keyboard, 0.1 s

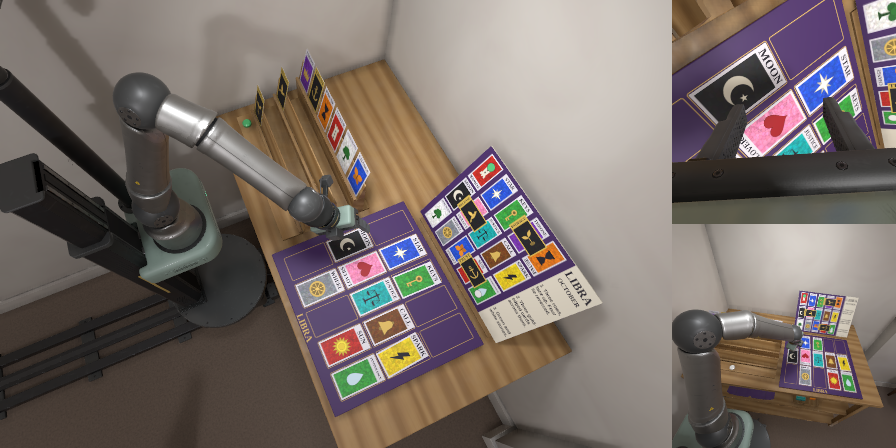R 41 936 370, 49 87 7, 87 -49 -1, 72. Camera 1860, 0 92 38, 100 0 0

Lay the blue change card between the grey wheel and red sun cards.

> a1 r4 w5 k2 q4 l1
